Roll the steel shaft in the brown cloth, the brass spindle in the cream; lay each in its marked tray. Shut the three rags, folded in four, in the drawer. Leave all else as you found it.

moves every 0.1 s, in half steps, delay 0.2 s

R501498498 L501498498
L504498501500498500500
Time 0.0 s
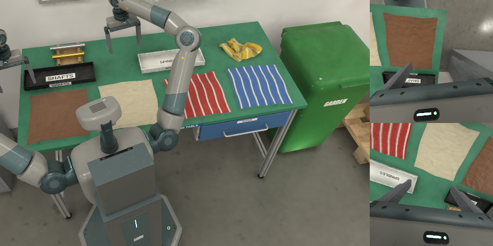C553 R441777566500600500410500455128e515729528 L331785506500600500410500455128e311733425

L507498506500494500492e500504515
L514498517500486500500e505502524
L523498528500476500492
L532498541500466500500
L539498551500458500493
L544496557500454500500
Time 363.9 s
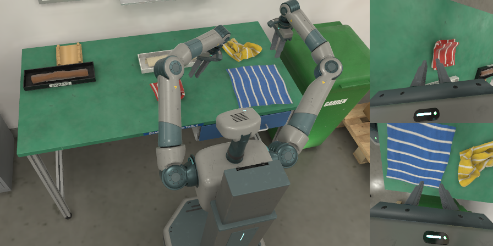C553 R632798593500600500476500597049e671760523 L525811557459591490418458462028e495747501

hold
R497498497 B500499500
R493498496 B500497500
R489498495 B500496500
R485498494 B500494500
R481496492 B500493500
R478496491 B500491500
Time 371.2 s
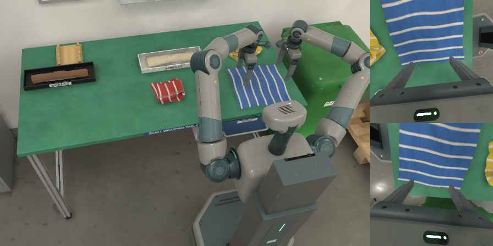C553 R643813574500600500482500598113e716759532 L589813563500600500518500402115e532735500

hold
R499506498 L498508499
R499518498 L498518499
R499538498500502500500 L498538501
R498554499e506520508 L497554503500502500500
R498566499e507524510 L497568503e499524525
R498570499500502500500e507526510 L497572503e499526525
R499566498 L498566501500502500500e500524523
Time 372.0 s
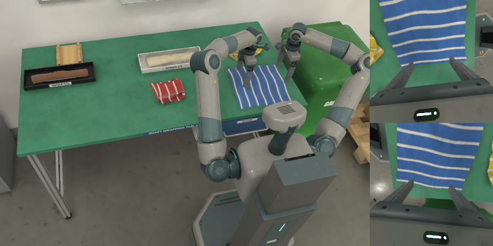C553 R643818574500600500482500598113e717761533 L588818564500600500518500402115e531736501

R499558498 L498558501e500524521
R499546498 L498546501e499520516
R499536498 L499536498e500518515
R499526498 L499526498e500514513
R499516498 L499516498e499510510
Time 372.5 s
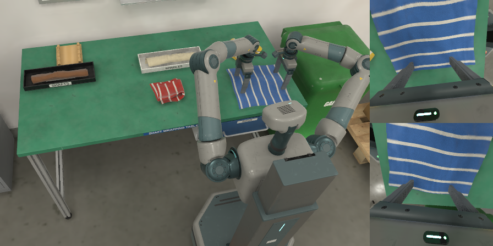C553 R643831574500600500483500599113e718766534 L588831565500600500517500401115e531741505

R499508498 L499508498e500508506
Le501506504
hold
hold
hold
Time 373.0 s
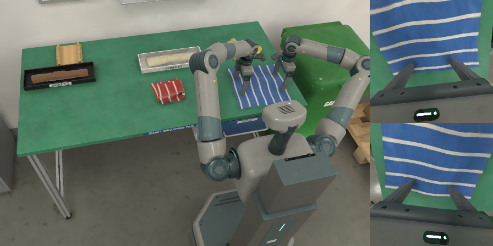C553 R643834574500600500483500599113e719767535 L588834565500600500517500401115e531742506

R499500498 L499500498
R499502498 L499502498
R499506498 L499504498
R499506498 L499506498
R499506498 L499506498
R501508498 L499506498
L498508499
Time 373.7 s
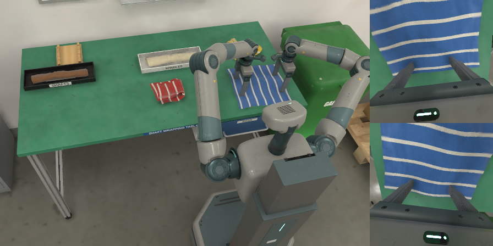C553 R643835574500600500483500599113e719768535 L588835565500600500517500401115e531742506

R501506498
R500504500500502500493 L498506501500500500491
R499504504 L499504504
R498504508500500500490 L498504508500500500493
R497504510 L497504510
R497504512500500500492 L497506512501500498493
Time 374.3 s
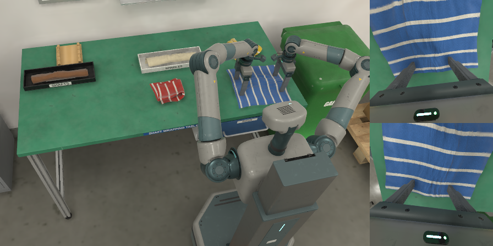C553 R643835574500600500484500599106e719768535 L588835565500600500517500401106e531742507

R497504512 L497506512
R497504512500500500493 L497504512501500498492
R497504512 L497504512500500500500
R497504512500500500492 L497504512500500500493
R497504512 L497504512
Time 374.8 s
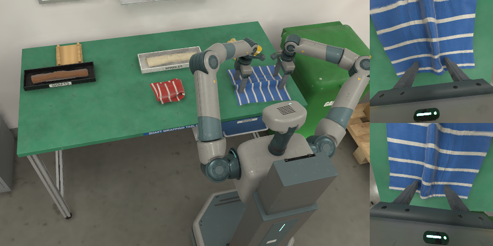C553 R643835576500600500484500599084e718768536 L588835567500600500517500401084e531744508

R497504510500500500493 L495504511500500500492
R497504512 L495504511
L495504509
hold
hold
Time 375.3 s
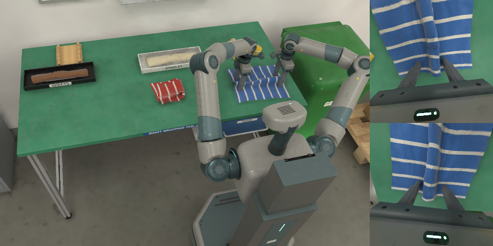C553 R642835578500600500484500599069e716768537 L588835569500600500517500401069e532745509

hold
R498504499
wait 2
R498500499500500500497 L498498499500500500497
R498492499500500500492 L498492499500500500493
R498482499 L499482498
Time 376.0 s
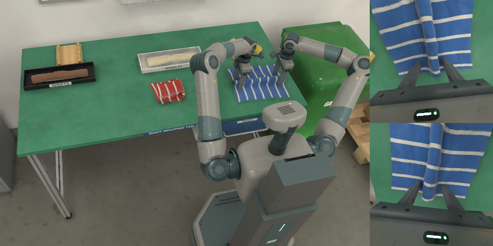C553 R642835579500600500484500599066e716768537 L587835570500600500517500401066e532745509

R499472498502500501497 L499472498500500500497
R499468496 L499468496
R499472496 L499472496
L499482498
R498490499
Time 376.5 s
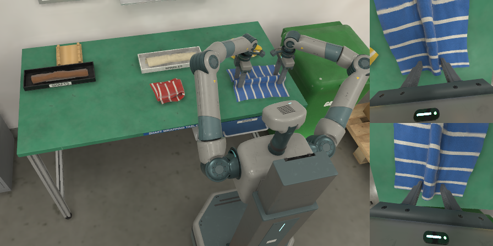C553 R642831579500600500484500599058e716767536 L587831570500600500516500401059e532744508

hold
hold
hold
R499498498500500500488 L499500498501500498487
R499500498500500500475 L499500498501500498474
L499502498
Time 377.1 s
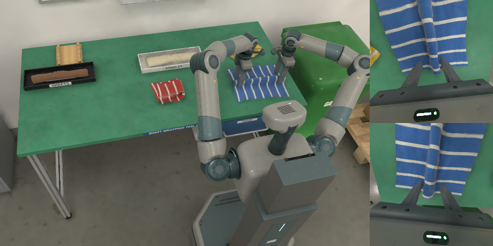C553 R642830579500600500484500599058e716767536 L587830570500600500517500401059e532744508

R499502498500500500489 L498502499500500500489
R501502498
R501502498500500500490 L498502499500500500491
R500502500 L499502498
R498502499501500498494 L499502498502500501493
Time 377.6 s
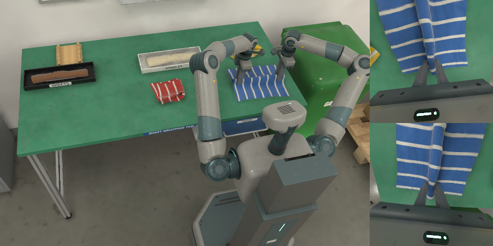C553 R642831579500600500484500599012e716767536 L587831570500600500516500401013e532744508

R498502499501500498494 L499502498502500501493
R499502498501500498495 L499502498500500500495
R499502498500500500500 L499502498500500500500
L499502498
hold
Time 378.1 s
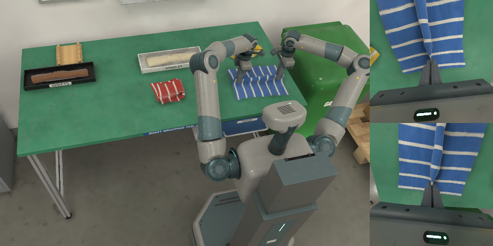C553 R642831580500600500484500599002e716767537 L587831570500600500517500401002e532744508

hold
L499500498
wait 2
R498492499 L498492499
R498484501502498501500 L498484501502500501500
R496470505504498501500 L497470503504498501500
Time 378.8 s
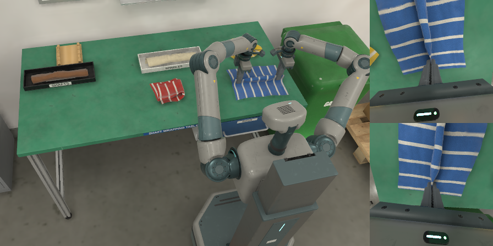C553 R642832580500600500484500599002e716767537 L587832570500600500517500401002e532744508

R496458507506498502500 L496458505506498502500
R495444511508496500500e490476493 L496444507508496500500e511478484
R494436515510496501500e488472492 L495436509508496500500
R494430519510496501500e488470490 L495430511510494501500
R494428521512496501500 L494428515513494504500
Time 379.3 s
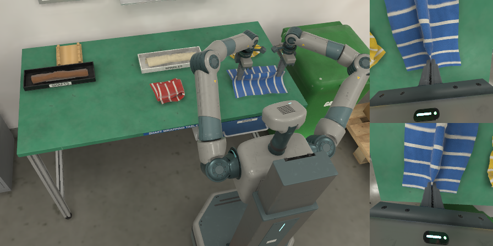C553 R642825581499600503482497598002e715765536 L587825572500600503518503402002e532742507

R492430529516496503500 L494430521517496505500
R490432535522496504500 L492432529521496506500
R487434544527496506500 L490436535526496505500
R485438550531496507500 L486438542529496507500
R484440554533496508500 L487442544534496506500
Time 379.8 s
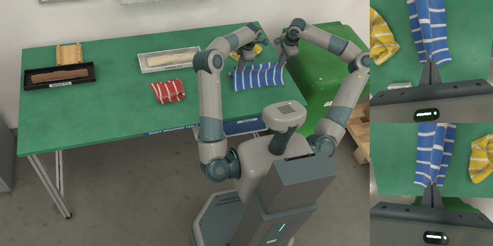C553 R640812587497599513480487597002e713760534 L586812576497599513521513403002e534736502

R484442556534496506500 L486442546533496508500
R485446552531496507500 L488446542531498507500
R486452546527496506500e498488493 L489452538527498506500
R489462536522498504500 L492462529524498505500
R493470525516498503500 L492472521518498503500
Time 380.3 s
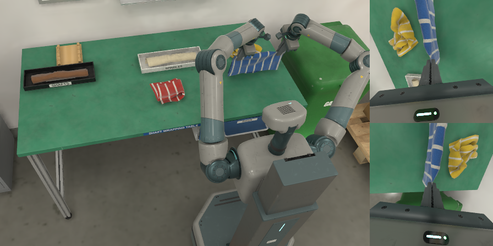C553 R637801598491593534478464591002e714757532 L583800586492594534522535409002e537730495

R494482513
R496490505506500502500
hold
R498498499502500501500 L498498499
hold
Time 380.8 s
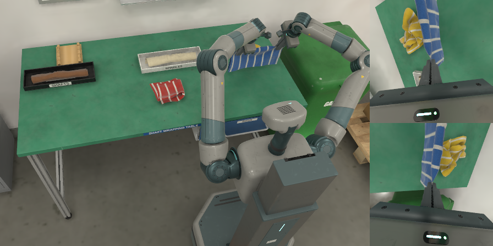C553 R637797602490591541478458588002e714756531 L582797589490591541522542412002e537728493

hold
hold
hold
hold
hold
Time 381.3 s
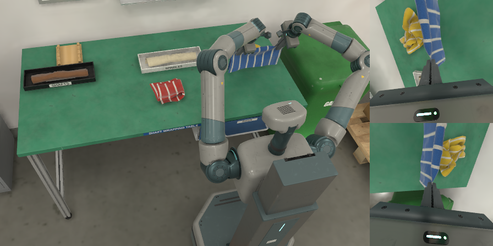C553 R637797602490591541478457588002e714756531 L582797589490591541522542412002e537728493

hold
hold
R493496496 L493498496
R487498496502500501500 L487498496502500501500e497496495
R474498495504500501500 L474498495504500501500
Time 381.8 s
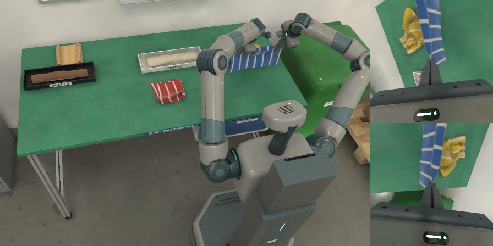C553 R637797602490591541478458588002e714756531 L583797589490591541522542412002e537728493

R462498493506500502500 L462500493506500502500
R450498492508500502500 L450500492508500502500
R440500491510500503500 L440500491510500503500e447496482
R434500491512500503500 L434500491512500501500e434502485
R429500492512500503500 L432500490512500501500
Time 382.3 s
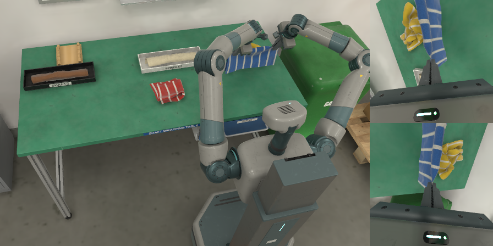C553 R630797601489589544479454586002e710755532 L575797588489589544521546414002e532726490

R429500492512500503500 L429500492512500503500
R430500490512500503500 L431500492510500503500e436506483
R432500490512500503500 L431500492510500503500e431512488
R432500490512498503500 L432500490510500503500e427516487
R431502492512498503500 L432502490512500503500e427518487
